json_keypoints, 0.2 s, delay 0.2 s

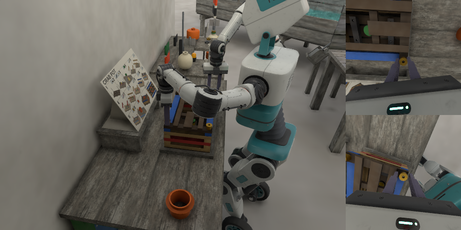R 308 7 183, 0 0 -100, -85 -52 0, 39. L 380 378 183, 0 0 -100, -54 84 0, 27. Base. Camera -157 1178 900, 43 -69 -58, -85 -53 -1
{"right": {"points": [308.7, 6.1, 303.2, 333.5, 21.9, 183.2, 283.2, -8.7, 183.2]}, "left": {"points": [379.5, 378.1, 302.6, 367.0, 397.7, 182.6, 392.2, 358.0, 182.7]}, "base": [0.0, 0.0, 0.000]}

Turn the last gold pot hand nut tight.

{"right": {"points": [308.1, 6.2, 303.5, 322.7, 15.1, 183.5, 293.5, -2.0, 183.4]}, "left": {"points": [379.1, 377.4, 302.6, 370.2, 391.5, 182.6, 388.0, 362.6, 182.7]}}
